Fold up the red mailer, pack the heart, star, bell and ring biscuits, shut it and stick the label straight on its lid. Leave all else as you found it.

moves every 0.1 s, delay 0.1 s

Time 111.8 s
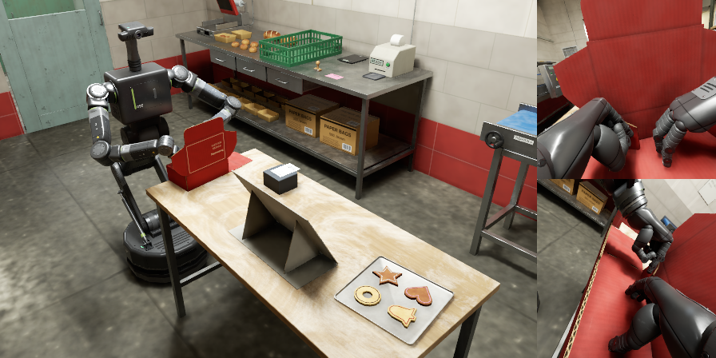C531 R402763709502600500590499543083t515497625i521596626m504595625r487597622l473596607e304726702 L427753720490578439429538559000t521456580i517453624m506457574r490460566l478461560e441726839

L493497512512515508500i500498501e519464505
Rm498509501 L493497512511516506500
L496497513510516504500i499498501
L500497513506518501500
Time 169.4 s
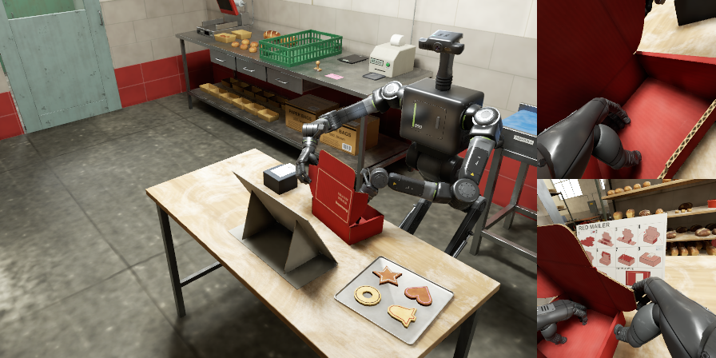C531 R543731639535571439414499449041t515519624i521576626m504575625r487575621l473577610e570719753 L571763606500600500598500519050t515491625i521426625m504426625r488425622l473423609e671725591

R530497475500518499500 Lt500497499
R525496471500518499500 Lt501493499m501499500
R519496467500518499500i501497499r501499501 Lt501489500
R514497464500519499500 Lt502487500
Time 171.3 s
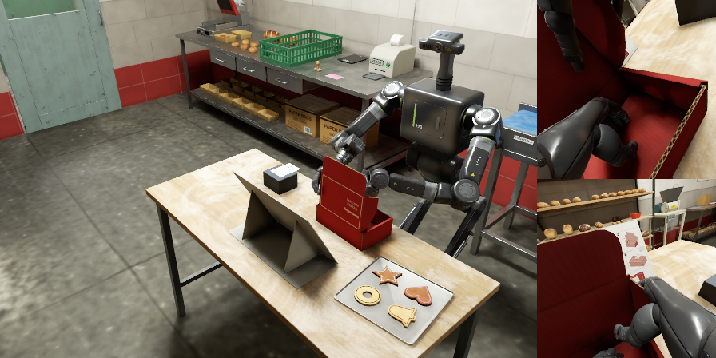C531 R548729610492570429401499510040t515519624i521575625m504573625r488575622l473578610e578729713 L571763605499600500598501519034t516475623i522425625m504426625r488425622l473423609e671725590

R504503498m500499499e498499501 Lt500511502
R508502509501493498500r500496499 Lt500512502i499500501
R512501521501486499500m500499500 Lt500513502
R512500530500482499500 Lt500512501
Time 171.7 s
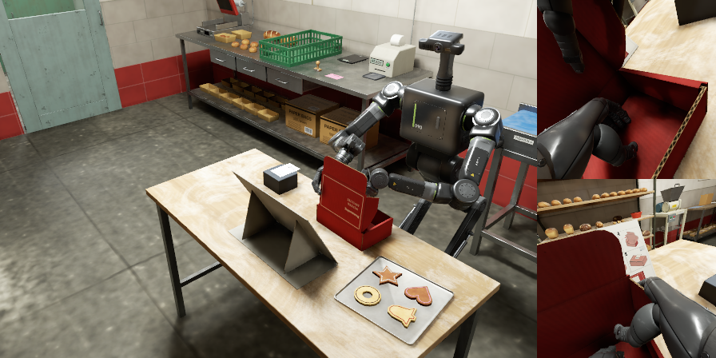C531 R549729611494570429400499507040t515519624i521575625m504574625r488574622l473578610e577729716 L570763606499600500598501519036t515477624i522425626m504426625r488425622l473423609e671725590

R508499534500481499500 Lt500510501
R503500534500481499500r500499500
R499501531501483500500i500499500 Lt499507500i500499499
R499500519500489500500i500498500r500503500 Lt499505500
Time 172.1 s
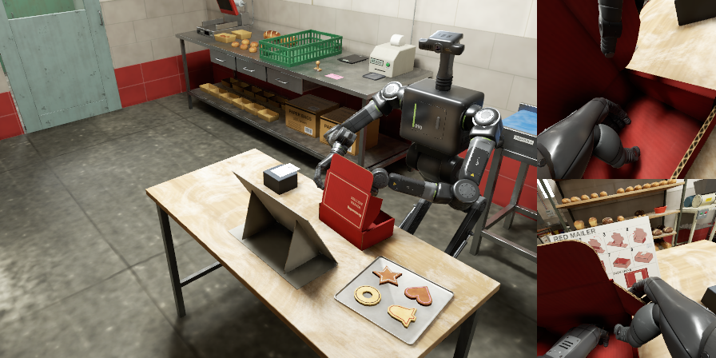C531 R553730624513570430402500481041t515519624i521576625m504574625r488571621l473578610e574728735 L571763606499600500598501519042t516483625i521426626m504426625r488425622l473423609e671725590

R500499507m499500500r500503500
Ri500497500m500501500 Lt499504500
Lt499503500
hold
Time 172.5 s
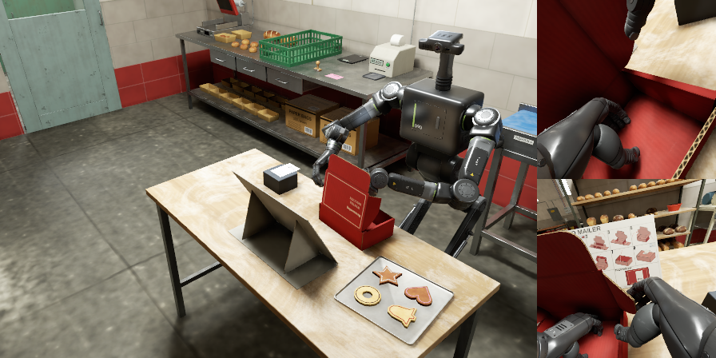C531 R552730629520570432404500472041t515519624i521576626m504573625r488574621l473578610e573727742 L570763606500600500598500519043t516484624i521426625m504426625r488425622l473423609e670725591

R500499502500497500500i500496499m500501500 L504502500t498502501
R497500505500492500500e495490512 L504494499
R493501508500488500500 L508489496500501500500t498501501
R492501509500486500500 L515488491500503501500t500498500
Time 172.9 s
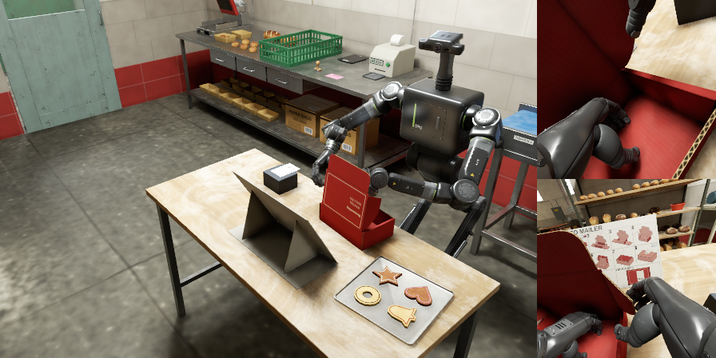C531 R552730630525570434406500465040t515519624i521573625m504574625r488574621l473578610e571724746 L571762606501600500598499519045t514485625i521425625m504426625r488425622l473423609e671725590

R493501509500486500500i500500501 L522494486500504501500t501496499
R493501509500486500500i500502500 L523499485500505500500
R493501509500486500500i500502500 L517505488500504500500
R492501509500486500500 L509512494t500499500
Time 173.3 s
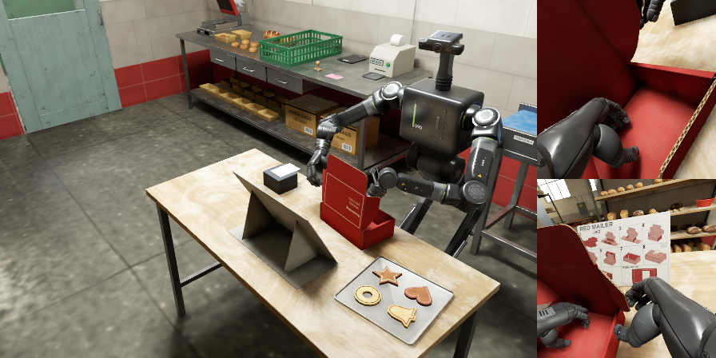C531 R549731633536570439414500449040t515519624i521573625m504575625r488574621l473578610e570720750 L578761601500600500599500514041t515482624i521425625m504426625r488425622l473423609e678724586

R494501507500489501500 L503514499
L501507500
R500500501
Lt501498500
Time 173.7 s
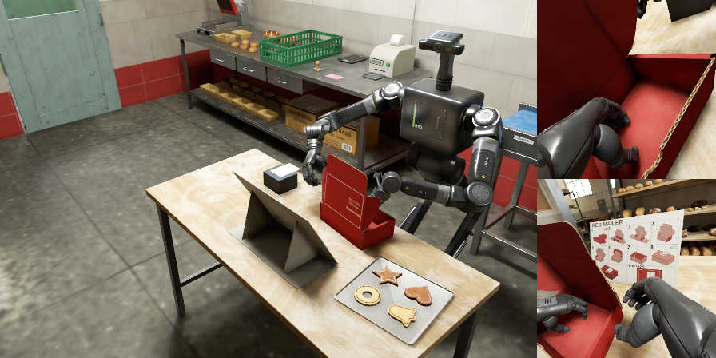C531 R547731636544571445422500437040t515519624i521574625m504575625r488574621l473578610e569718751 L580763600500600500599500512041t514482624i521425625m504426625r488425622l473423609e680725585

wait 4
Lt501498500
Lt501497500
hold
Li500501501
hold
R503500500500501500500
R518500500500507500500 Lt502496500
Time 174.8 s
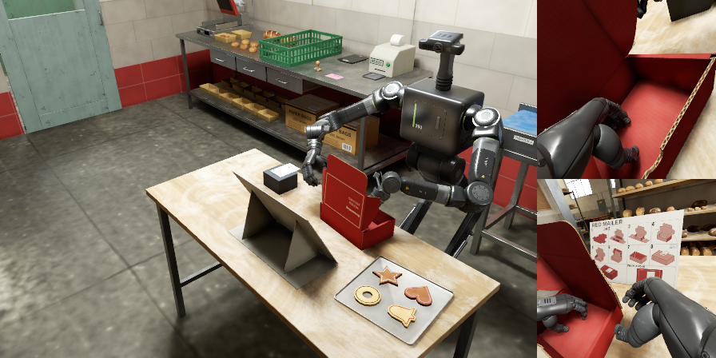C531 R547732636544571445422500437040t515519624i521574625m504575625r488574621l473578610e569718751 L580763600500600500599500512041t515482624i521426626m504426625r488425622l473423609e680725585

R534501498501514500500
R540500492500518500500 Li499500500
R537499484500520500500 Lt502495500
R530497476500520500500i500498500 Li499500500
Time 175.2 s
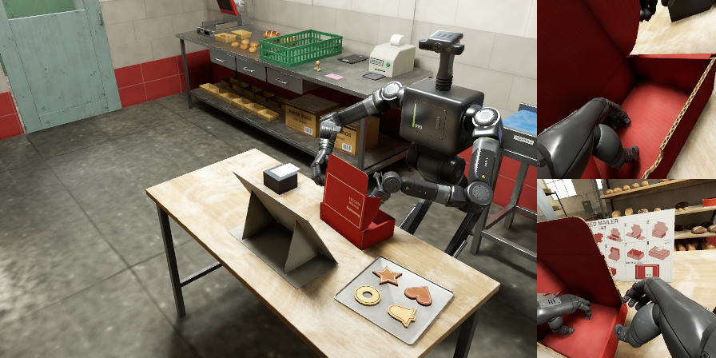C531 R557732635535571439413500451041t515519624i521576625m504575625r488574621l473578610e571721752 L580763600499600500599501512041t515482624i521426626m504426625r488425622l473423609e681725585

R524495470500519500500i500497500
R516493466499519500500i500496500
R509494464500519500500e509510443
R503495462500519500500i501497500e509504442 Li500500499
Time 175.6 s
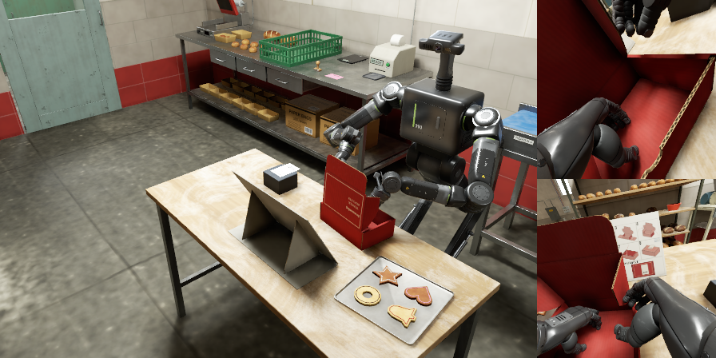C531 R565731623514570430402500480040t515519624i520574625m504575625r488575621l473578610e576731730 L580763600500600500599500512040t514481625i520426626m504426625r488425622l473423609e680725585

R497497461500519500500
R490500462500520500500 L501506500
R485502466501518500500i501501500 Lt502496500
R489501478500512500500
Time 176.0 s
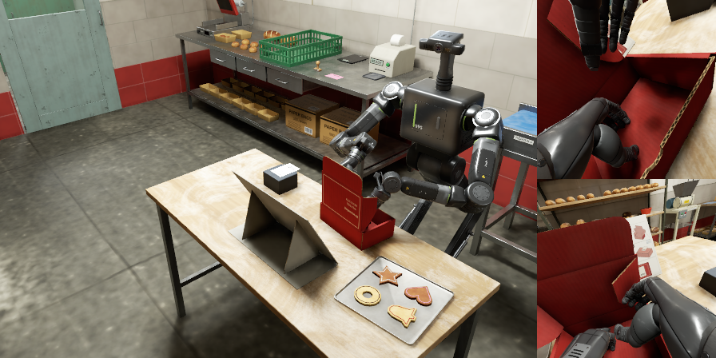C531 R564730610498570429400500504039t515519624i521571625m504575625r488575621l473578610e580731714 L580763599500600500599500512039t515480624i520426625m504426625r488425622l473423609e680725585

Ri500503500
hold
Ri500504501 Lt501498500
hold
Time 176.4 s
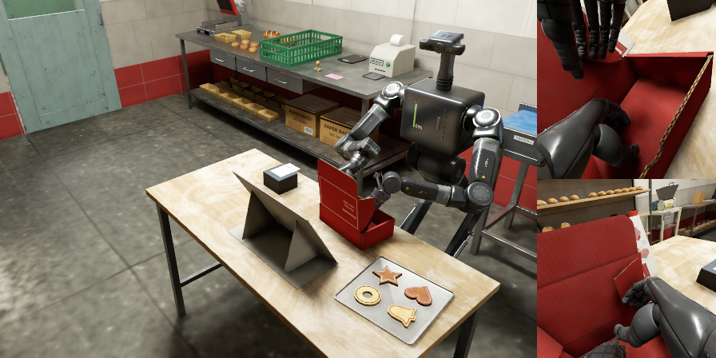C531 R561730604490570430401500514039t515519624i521572625m504575625r488575621l473578610e583730706 L580763599500600500599500512038t516479624i520426625m504426625r488425622l473423609e680725585

Ri500504501 Lt501499500
hold
Ri500504500
Lt501500500
Lt501500500
Lt500501500
R500500502500499500500i500504500
R505498513500493500500
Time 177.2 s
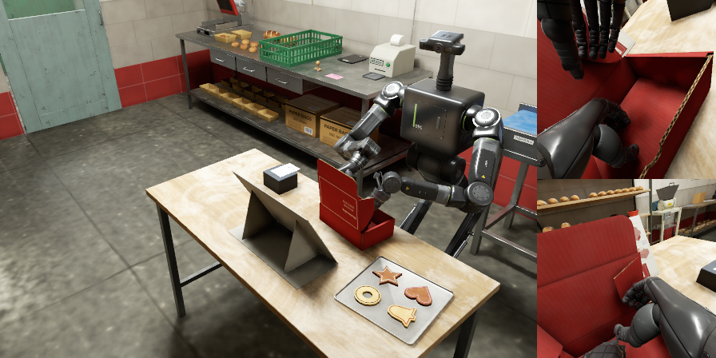C531 R561730604490570430401500514040t515519624i521574625m504575625r488575621l473578610e583730706 L580763599500600500599500512039t516480624i520426625m504426625r488425622l473423609e680725585

R510497525500486500500e488503534 Li501500501
R510497532500483500500e485501545 Lt500501501
R508498534500482500500
R504500533500481500500i501500500
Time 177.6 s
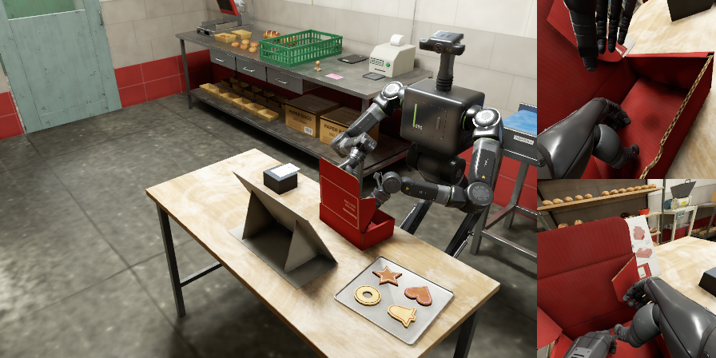C531 R564730614503571429400500496042t515519624i521577625m504575625r488575621l473578610e578731722 L580763599500600500599500512039t516480624i521427625m504426625r488425622l473423609e680725585

R501501531500482500500 Lt500501500i500499500
R500500520500488500500i500498500
R500499508 Li500498500
Ri499498500
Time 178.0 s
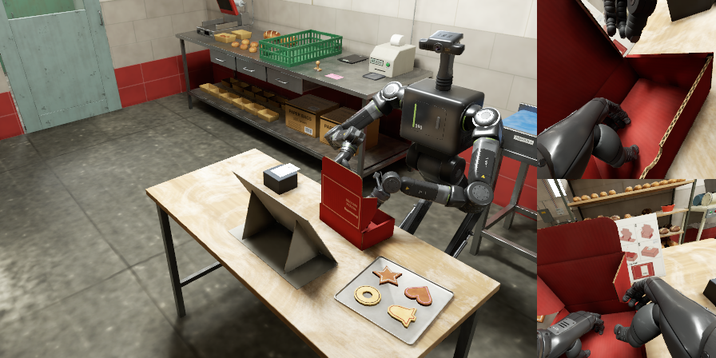C531 R565730624517570431403500476041t515519624i521576625m504575625r488575621l473578610e575730735 L580763599500600500599500512039t515481624i521427625m504426625r488425622l473423609e680725585

hold
Ri500499500 Lt500501501
hold
R510499506500499501500t500505500i500495500m500495500r500495500l500496500 L503494501
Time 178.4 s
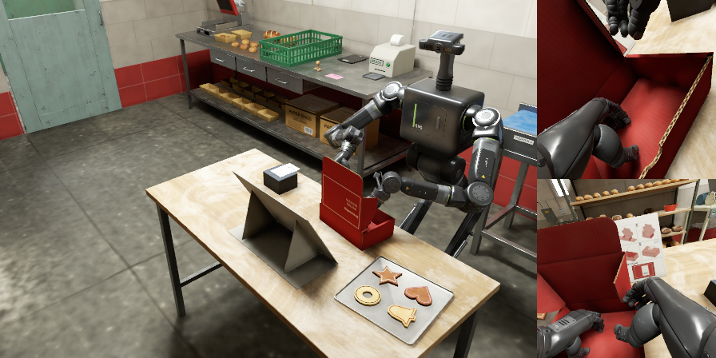C531 R565730624517571431403500476041t515519624i521575625m504575625r488575621l473578610e575730735 L580763599500600500599500512039t515480624i521426625m504426625r488425622l473423609e680725585

R528499518500497502500t500511500i500489500m500489500r500490500l500491500 L505474502
R531498527501494505500t500511500i500488500m500488500r500489500l500490500 L507453504i500501500
R517496529501489509500t500510500i500490500m500490500r500490500l500490500e497490536 L510444507e497477488
R500496529502485511500t500503500m500495500r500496500l500495500 L511444508t500499499
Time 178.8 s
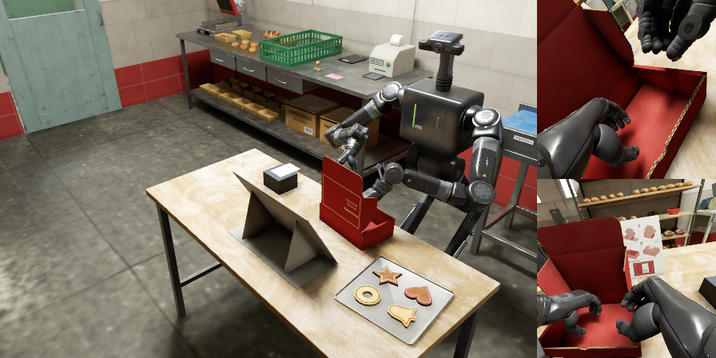C531 R574729633517572433405493468016t515530624i521562625m504562625r488563621l473567610e576730744 L583749601500600500599500512041t515481625i521425626m504426625r488425622l473423609e680720582

R492497528502484512500t500502500m500497500r500497500l500495500 L511445507
R491497527502484512500t500499500m500499500 L514450503
R491496527501484513500t501507498i500495499m500498499 L520455496500499500500
R491495527501484513500t500501500i500499500m500499500 L528470485500498500500
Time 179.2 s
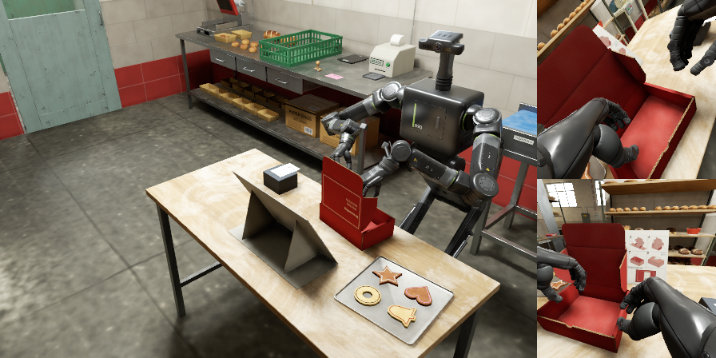C531 R571729643519577439416481450012t515532624i521559625m504559625r488560621l473562610e574722758 L587730602500600500599500513039t515480624i521426626m504426625r488425622l473423609e679713579

R490497527502483513500t500505499i500498499m500499499 L535488472500496500500
R486498527502483512500t501511497i500495498m500497499 L539503464501496500500
R480499527502484512500t500499500i500501500m500501500 L540508461501495500500
R476499526502484512500t500503499i500499500m500499500 L539508462500495500500
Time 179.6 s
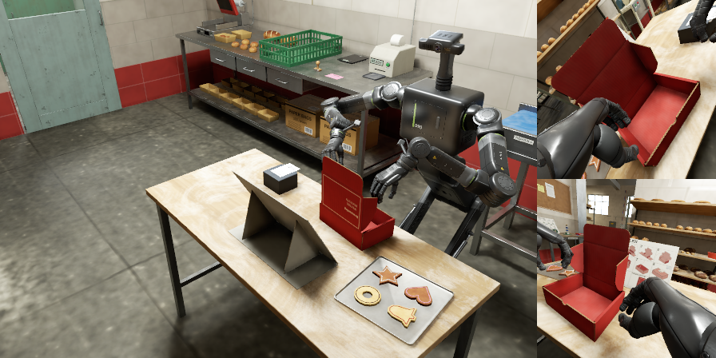C531 R565728654518581445434468432000t516541622i521554624m504557624r488560621l473562610e574709774 L601726591499600500598501518039t515480624i521426626m504426625r488425622l473423609e691711573

R474499526501485512500t499494502i500505501m500502501 L537507464500495500500
R474499525501485512500i500503501 L535507465500496500500
R475500525501486512500t500496502 L533506466500495500500
R475500524502486512500t500498501 L533507465499495500500
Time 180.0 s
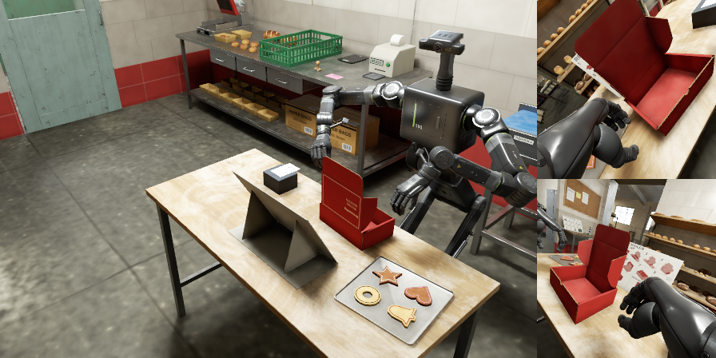C531 R554728665515585450456460419008t515536624i521559625m504559625r488560621l473562610e576697784 L616730576499600500597501524039t515480624i521426626m504426625r488425622l473423609e710710571

R474500525502485512500 L534507463500494500500e543485500
R474500526502484512500 L533507464500494500500
R473499527501483512500 L523504476
R473499527501483513500 L509501491
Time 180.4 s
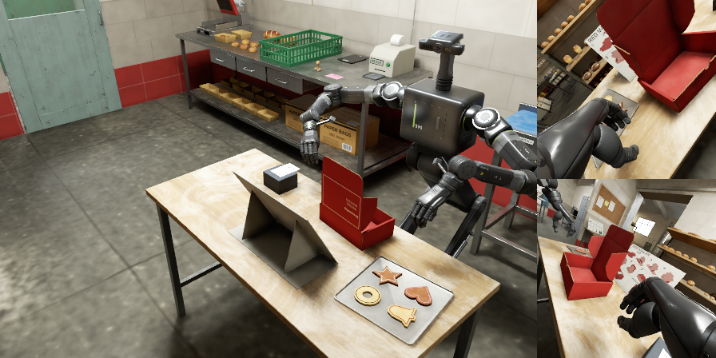C531 R543729675510588455480457412010t515534624i521559625m504559625r488560621l473562610e578695786 L629733562499600499595501532039t515480624i521426626m504426625r488425622l473423609e727704571

R473500527501483513500
R474501525502484512500
R483500517501490508500
Re498498498
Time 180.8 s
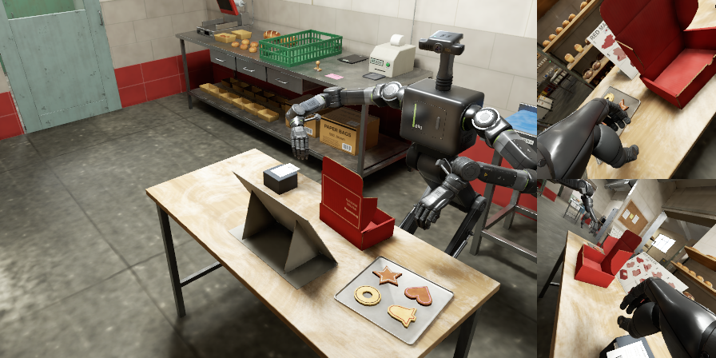C531 R532729686505590457508457410010t515534624i521559625m504559625r488560621l473562610e577698785 L630733561499600499595501532039t515480624i521426626m504426625r488425622l473423609e730703572

hold
hold
L501500500
hold
hold
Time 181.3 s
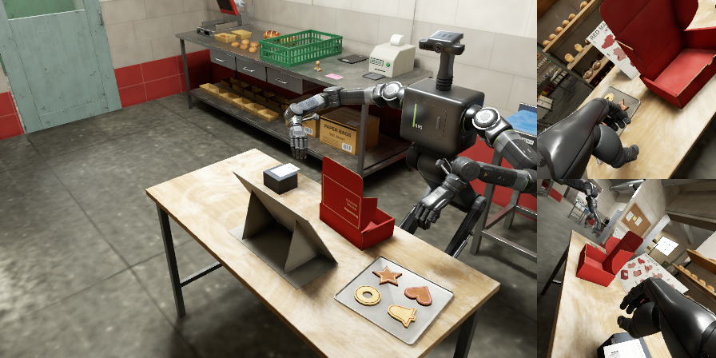C531 R531729687505590457510457410010t515534624i521559625m504559625r488560621l473562610e576697784 L630733561499600499595501532039t515480624i521426626m504426625r488425622l473423609e730703572

R500500500 L501500499
hold
R500499500
hold
L501499500
hold
Lt500501500i500499500m500499500
Lt500508501i501491501m500494501r500506498l500501500
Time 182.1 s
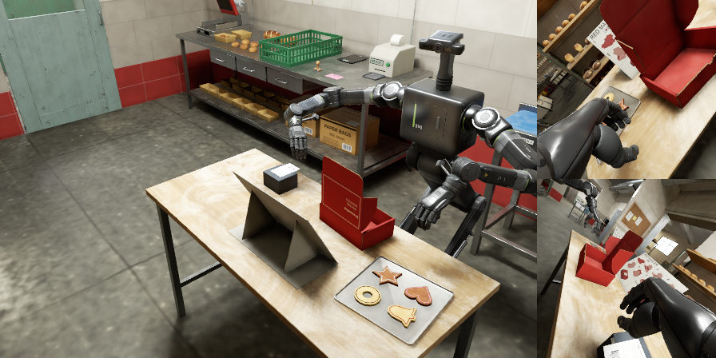C531 R531729687505590457509457410010t515534624i521559625m504559625r488560621l473562610e576697784 L630733561499600499595501532039t515480624i521426626m504426625r488425622l473423609e730703572

Lt500519502i501481502m500484502r500520487l502515497
Lt500526500i502474499m501475501r501531468l506534481
Lt500523497m502475499r502526454l506534463
Li501488497r502513464l503519459
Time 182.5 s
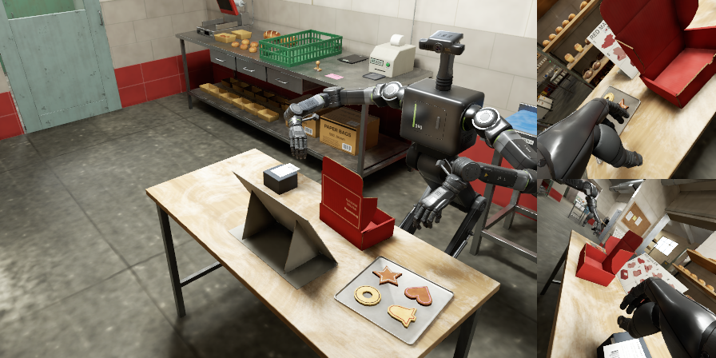C531 R531729687505590457509457410010t515534624i521559625m504559625r488560621l473562610e576697784 L630733561499600499595501532085t515503625i523402626m505405627r489453598l477451597e730703572

Lr501503482
Ll500500488
Lr500500495l500500495
hold
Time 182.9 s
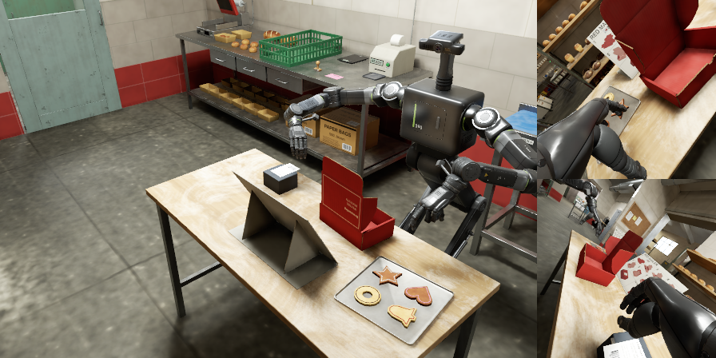C531 R531729687505590457509457410010t515534624i521559625m504559625r488560621l473562610e576697784 L630733561499600499595501532096t515512623i523394624m506394625r490460571l479461563e730703572

Lr500500498 B501505497
Lr500500499 B503514491
B505525484
B507536478
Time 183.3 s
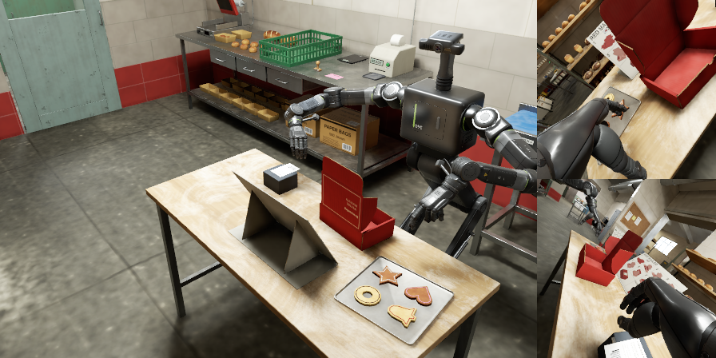C531 R532729687504590457508457410010t515534624i521559625m504559625r488560621l473562610e581697782 L629732559499600499595501531096t515512623i523394624m506394625r490460567l478461560e730703566

B509545473
B511553468
B513558464
B514563460
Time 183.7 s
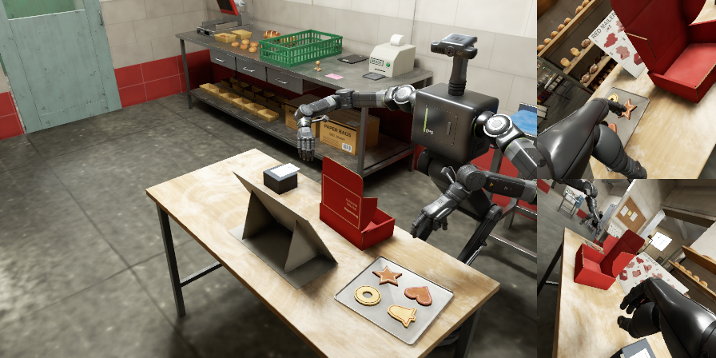C531 R540729681501590457502457410010t515534624i521559625m504559625r488560621l473562610e593697774 L628733547499600499597501524096t515512623i523394624m506394625r490460566l478461560e728703549

B515564460
B515565460
B514563461
B513559463
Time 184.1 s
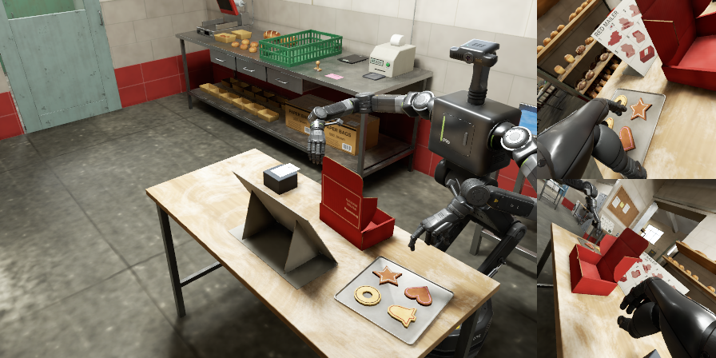C531 R550729672496590457491457410010t515534624i521559625m504559625r488560621l473562610e615697757 L621733528499600500599502512096t515512623i523394624m506394625r490460566l478461560e721703518

B512554466
B510546471
B508538476
B506528482
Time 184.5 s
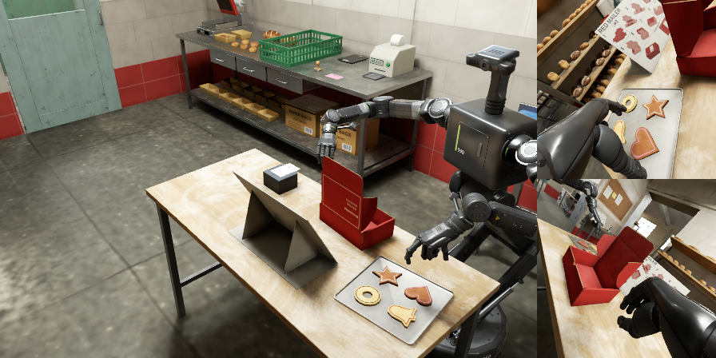C531 R559729661491591458481457412010t515534624i521559625m504559625r488560621l473562610e634697739 L614733511499600500600501501096t515512623i523394624m506394625r490460566l478461560e711703489

B503517489
R500500503500500500500
hold
hold
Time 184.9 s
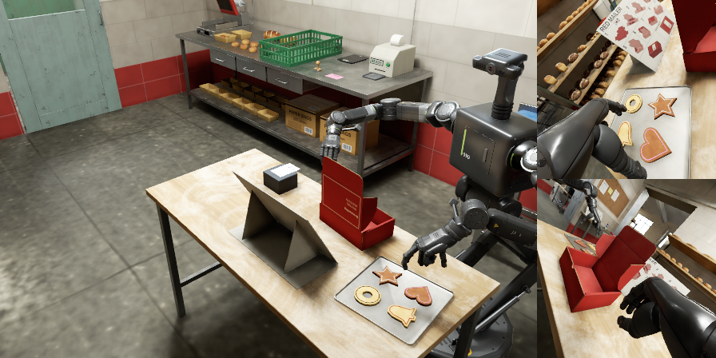C531 R561729659490591459478458412010t515534624i521559625m504559625r488560621l473562610e637697736 L611733507499600500600501498096t515512623i523394624m506394625r490460566l478461560e709703484

hold
hold
hold
hold
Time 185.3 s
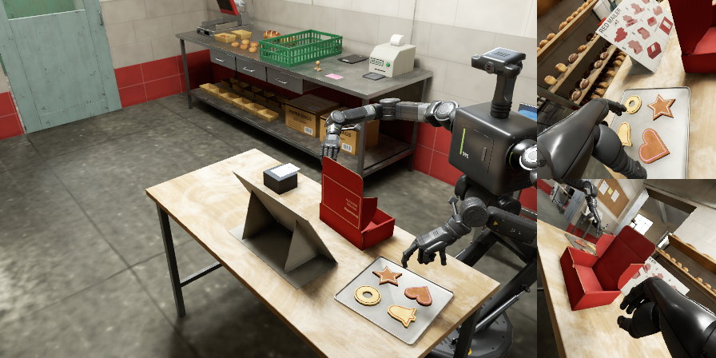C531 R561729660490591459478458412010t515534624i521559625m504559625r488560621l473562610e637697736 L611733508499600500600501498096t515512623i523394624m506394625r490460566l478461560e709703484

hold
hold
hold
hold
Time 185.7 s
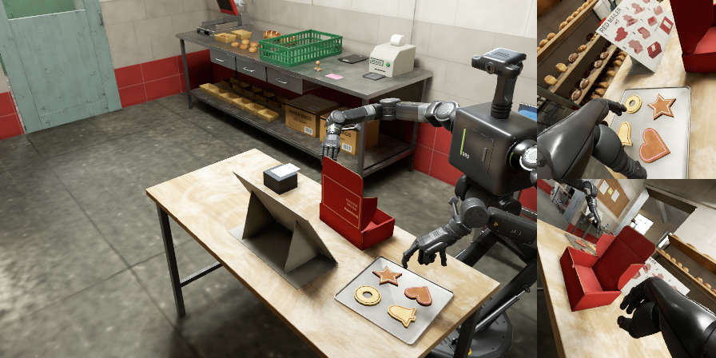C531 R561729660490591459478457412010t515534624i521559625m504559625r488560621l473562610e637697736 L611733508499600500600501498096t515512623i523394624m506394625r490460566l478461560e709703484

hold
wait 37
L501516498t500499501i500502501m500501500
L501532497
L501541496500499500500
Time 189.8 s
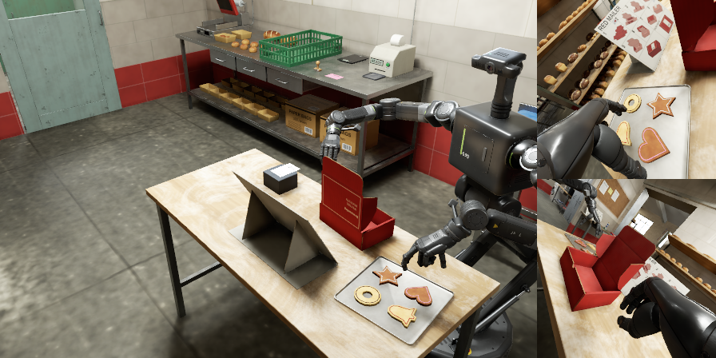C531 R561729660490591459478457412010t515534624i521559625m504559625r488560621l473562610e637697736 L612737508499600500600501498096t515512623i523395624m506394625r490460566l478461560e710704485

L501538496m500501500
L501524498
L501509499
hold
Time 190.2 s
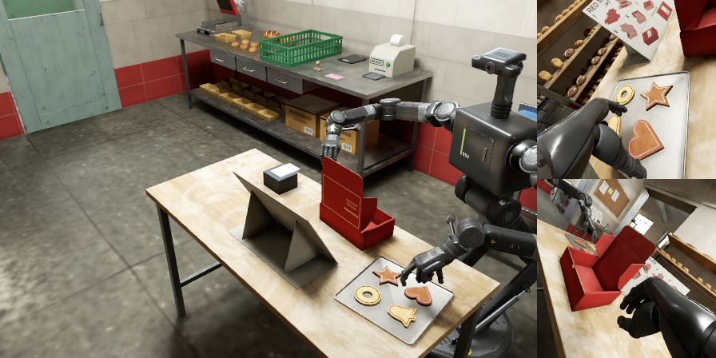C531 R561729660490591459478458412010t515534624i521559625m504559625r488560621l473562610e637697736 L612750507499600500600501499096t515511623i523396625m506395625r490460566l478461560e712708486

hold
L500499500
L499507501
L498521503
L498531504500501500500
